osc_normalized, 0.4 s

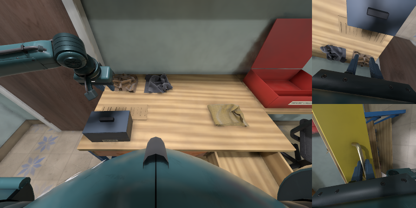R 61 -429 690, 87 1 -49, -49 1 -87, 10. L 464 205 987, 43 1 -90, -1 100 0, 32. Base. Head 0 49. Camera 108 0 1292, 66 0 -75, 0 -100 0

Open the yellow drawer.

[-0.089, 0.000, 0.000, 0.000, 0.000, 0.000, 1.00, 0.000, 0.000, 0.000, 0.000, 0.000, 0.000, 0.42, 0.000, 0.000, 0.000, 0.000, 0.000]
